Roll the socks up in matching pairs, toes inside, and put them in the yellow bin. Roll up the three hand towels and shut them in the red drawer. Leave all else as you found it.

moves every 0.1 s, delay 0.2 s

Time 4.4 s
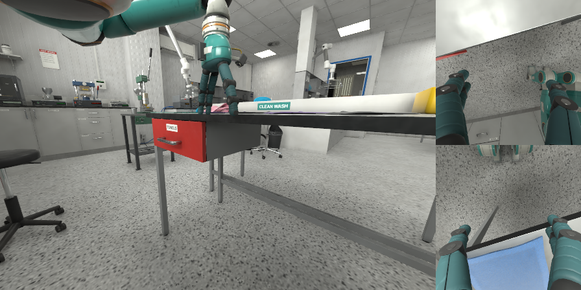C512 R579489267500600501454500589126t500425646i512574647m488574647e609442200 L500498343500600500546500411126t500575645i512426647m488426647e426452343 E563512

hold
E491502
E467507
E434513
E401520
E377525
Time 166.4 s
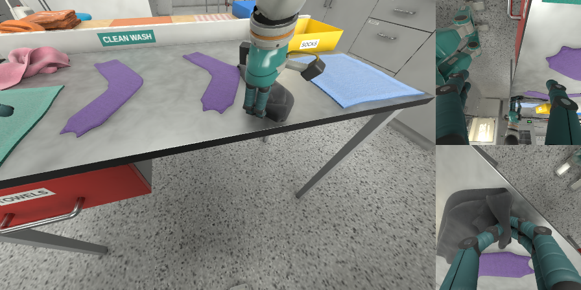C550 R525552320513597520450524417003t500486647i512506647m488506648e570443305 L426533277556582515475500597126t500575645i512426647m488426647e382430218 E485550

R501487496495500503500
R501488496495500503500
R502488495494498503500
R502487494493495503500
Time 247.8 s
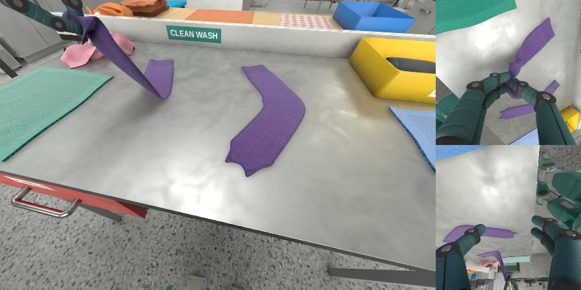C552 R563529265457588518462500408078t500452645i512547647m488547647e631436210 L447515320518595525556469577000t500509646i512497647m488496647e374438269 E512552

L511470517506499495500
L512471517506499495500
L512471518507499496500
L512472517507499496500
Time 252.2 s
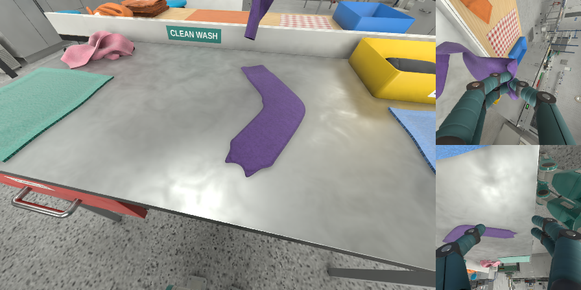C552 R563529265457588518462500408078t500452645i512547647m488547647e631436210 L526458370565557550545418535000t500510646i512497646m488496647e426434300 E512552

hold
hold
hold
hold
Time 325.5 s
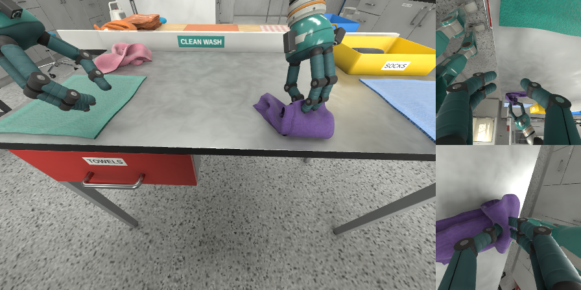C548 R548543318518584449528446420005t500482645i512505647m488504648e579455299 L445534312557582498504500600041t500529646i512472647m488472647e381465248 E490548

R504503491506500502500
R503507493501500501500
R501508498498500500500
R499509502495500498500
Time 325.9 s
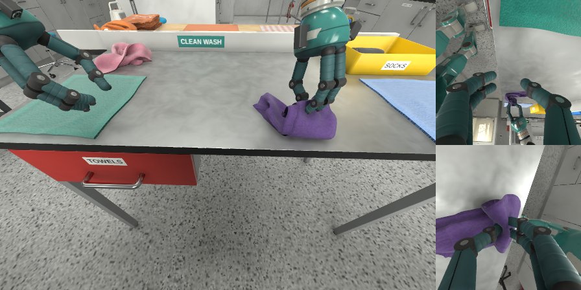C548 R549543315515590460530457415005t500482645i512505647m488504648e585448297 L445534312557582498504500600041t500529646i512472647m488472647e381465248 E490548

R498507505494500498500
R497504508493500498500
R496502510494500498500
R495502511495500498500
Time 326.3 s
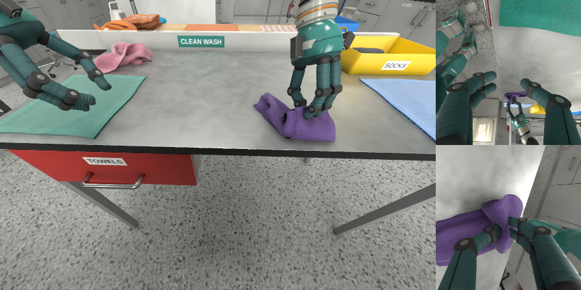C548 R549546315516588455529452417005t500482645i512505647m488504648e582453298 L445534312557582498504500600041t500529646i512472647m488472647e381464248 E490548

R495502511495500498500
R496502510495500498500
R497501509496500499500
R497501507497500499500
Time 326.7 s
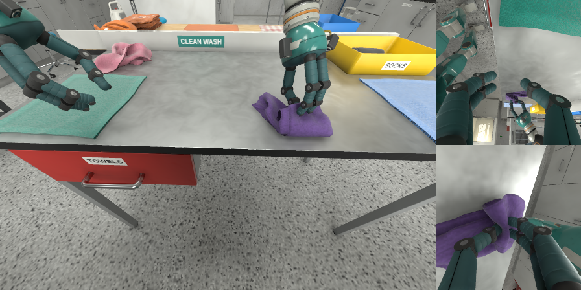C548 R547547320519583447528444422005t500482645i512505647m488504648e574460300 L445533312557582498504500600041t500529646i512472647m488472647e381464248 E490548

R497501505
R498501503
hold
hold
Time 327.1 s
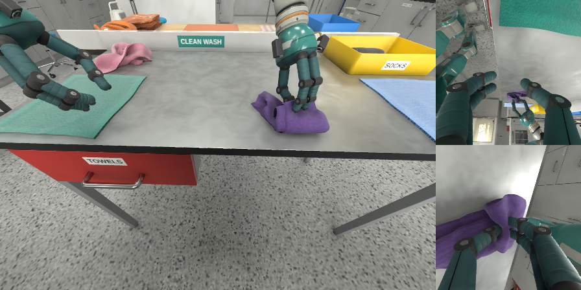C548 R546547323520580443527440425005t500482645i512505647m488504648e568465301 L445534312557582498504500600041t500529646i512472647m488472647e381464248 E490548

R500500500m500489495
R500499501t500508497i500497498m500496497
R500498502501500500500t500501499i500509499m500508499
R500498502502499501500t500495500i500516500m500517499
R500498502504500502500t500494500i500516499m500517499
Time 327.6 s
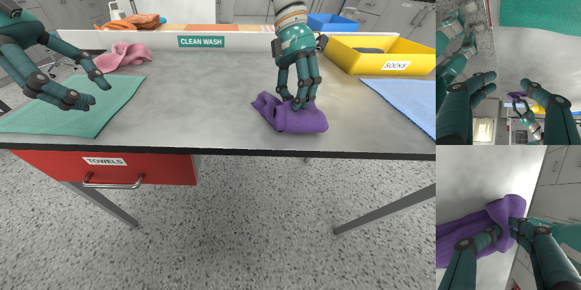C548 R546547324520580444527440424006t500483645i512506647m488505648e568465301 L445534312557582498504500600041t500529646i512472647m488472647e381464248 E490548

R499499503507500503500t500494501i500513500m500515499e509486499
R498499505511500504500t500497500i500505500m500506500
R498498506514500504500t500499500m500501500
R499499505514500504500i500499500
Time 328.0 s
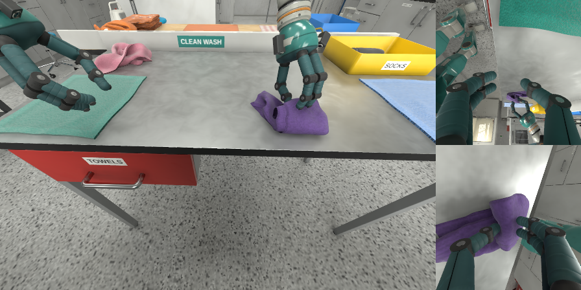C548 R545547325517585451529448420028t500477646i512523646m488523646e571462300 L445534312557582498504500600041t500529646i512472647m488472647e381465248 E490548

R499497505513500505500
R499494504512500505500
R499491503510500504500
R499489503510500504500e514480494
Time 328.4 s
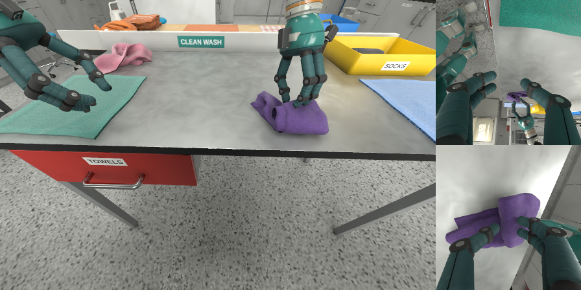C548 R544546328511594469532467411029t500476645i512523647m488522647e579453299 L445534312557582498504500600041t500529646i512472647m488472647e381465248 E490548

R499488502510500504500
R500489501508500503500
R500491501505500502500
R500495501503500501500
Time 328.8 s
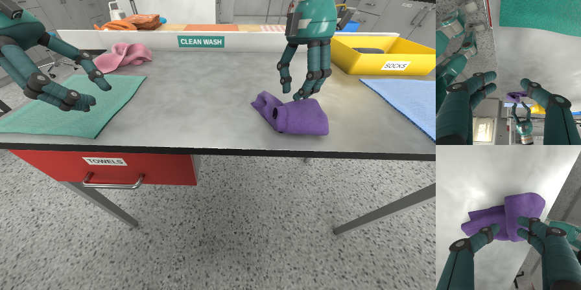C548 R544542329506598482533481408029t500476645i512522647m488522647e586445296 L445534312557582498504500600041t500529646i512472647m488472647e381465248 E490548

hold
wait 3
R500501499
hold
hold
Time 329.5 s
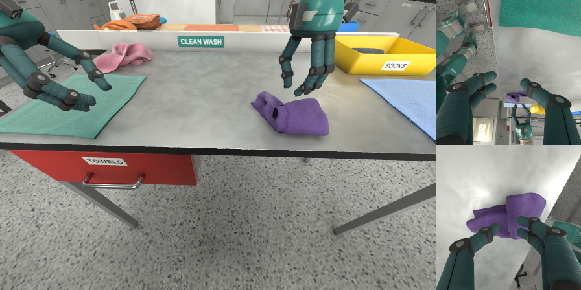C548 R544539329504599487534486407029t500476645i512522647m488522647e588442295 L445534312557582498504500600041t500529646i512472647m488472647e381465248 E490548

hold
R501500496501502500500t500492500i500508500m500509500
R501500492502505500500
R502500487503508500500t500493500
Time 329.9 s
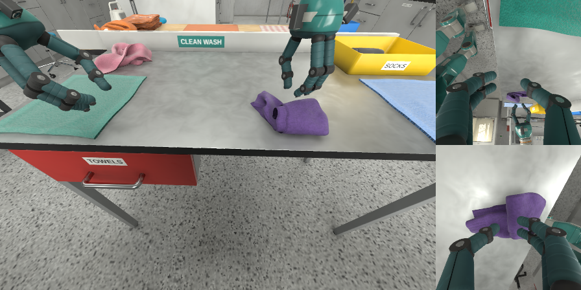C548 R544540329504599487533487407029t500476645i512523647m488522647e588442295 L445534312557582498504500600041t500529646i512472647m488472647e381465248 E490548

R502501484504509501500i500504500
R502501484505510501500
R502501485505510501500t500499500e508487493
R502501486505510501500
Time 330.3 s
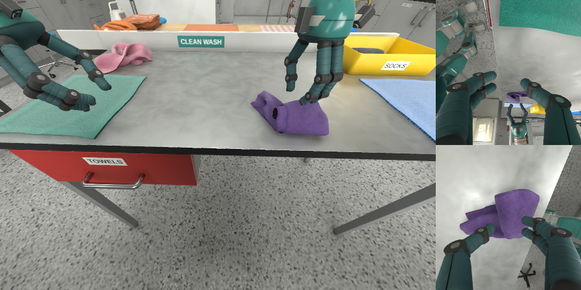C548 R544540323502600492522492403045t500469646i512530647m488531647e592440292 L445534312557582498504500600041t500529646i512472647m488472647e381465248 E490548

R502502487505510501500
R501503488508507501500
R502503488512504500500e508495494
R501503487515502500500e512501494
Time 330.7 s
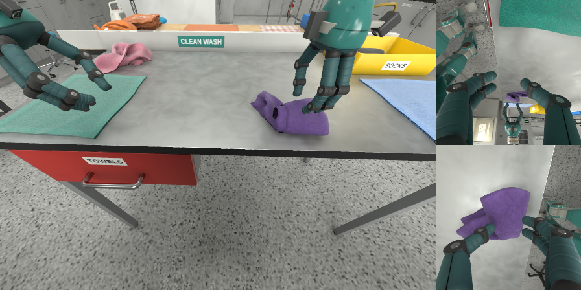C548 R545541317500600500507500400046t500468646i512531647m488531647e595435290 L445534312557582498504500600041t500529646i512472647m488472647e381465248 E490548

R501505488516501501500
R501507489516500501500
R500506491516500501500
R499507494515500501500
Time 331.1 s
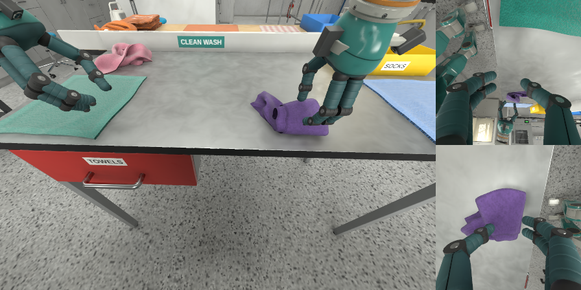C548 R545542312500598519505519402046t500468646i512531647m488531647e599435288 L445534312557582498504500600041t500529646i512472647m488472647e381465248 E490548

R499508497512500501500
R500511500507500501500
R500514501
R499513502
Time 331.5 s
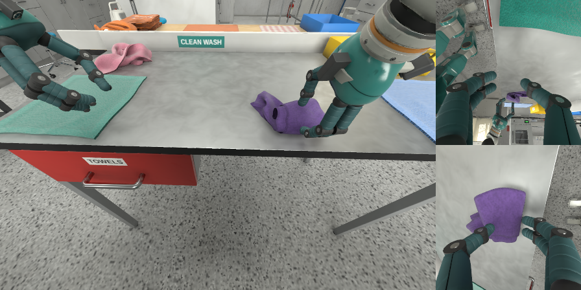C548 R545546310498592540504540408046t500468646i512531647m488531647e601441288 L445534312557582498504500600041t500529646i512472647m488472647e381465248 E490548

R499509502
R500505501
hold
hold
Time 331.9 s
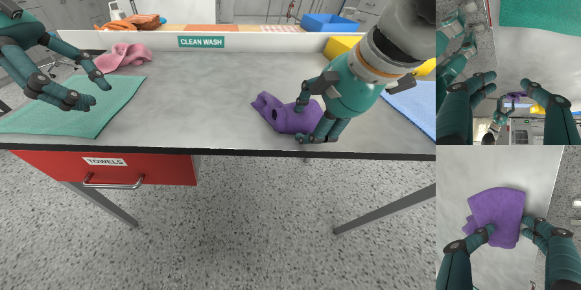C548 R545551310498591541504541409046t500468646i512531647m488531647e600446290 L445534312557582498504500600041t500529646i512472647m488472647e381465248 E490548

hold
R500501500t500505500i500495500m500495500
hold
R500501500t500505500i500495500m500495500
R500502500t500505500i500495500m500495500
Rt500505500i500495500m500495500
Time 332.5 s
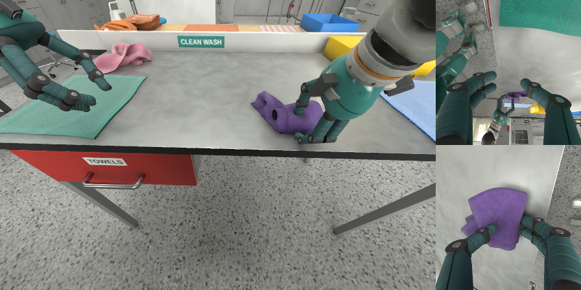C548 R545551310498591541504541409039t500472646i512527647m488527647e600446290 L445534312557582498504500600041t500529646i512472647m488472647e381465248 E490548

R500501500t500505500i500495500m500495500
R500501500t500505500i500495500m500495500
R500502499t500505500i500495500m500495500
Rt500505500i500495500m500495500
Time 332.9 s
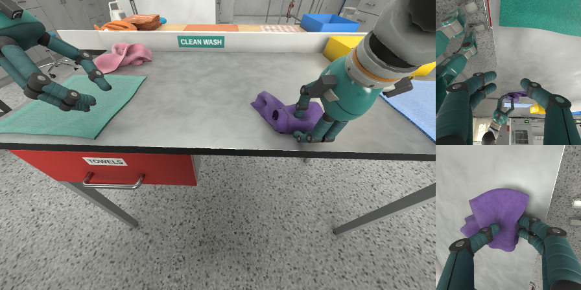C548 R545552310498591541504541409028t500476646i512522647m488522647e600447290 L445534312557582498504500600041t500529646i512472647m488472647e381465248 E490548

R500502500t500505500i500495500m500495500
Rt500506500i500495500m500495500
R500501500t500506500i500495500m500495500
R500501500t500506500i500495500m500495500
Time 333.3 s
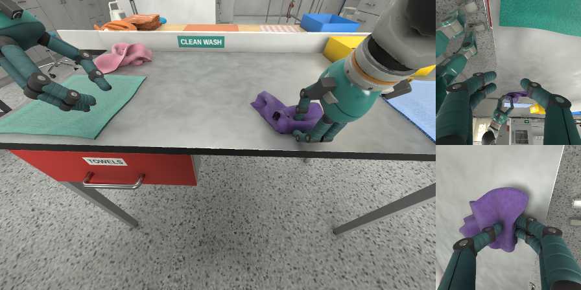C548 R545552310498591541504541409018t500481646i512517647m488517647e600447290 L445534312557582498504500600041t500529646i512472647m488472647e381465248 E490548

R500502500t500506500i500495500m500495500
R500502501t500507499i500494500m500494500
R500501502t500508499i500494500m500494500
R500501503t500502498i500493499m500493499
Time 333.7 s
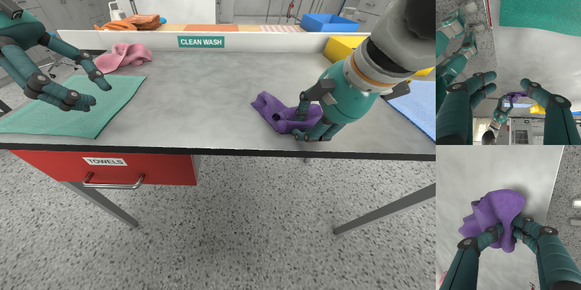C548 R545553310498591541504541409010t500486647i512513647m488513647e600448291 L445534312557582498504500600041t500529646i512472647m488472647e381465248 E490548

R500501503t500502499i500492499m500492499
R501501503i500492499m500492499
R501501504t500503499i500492499m500492499
Ri500492499m500492499
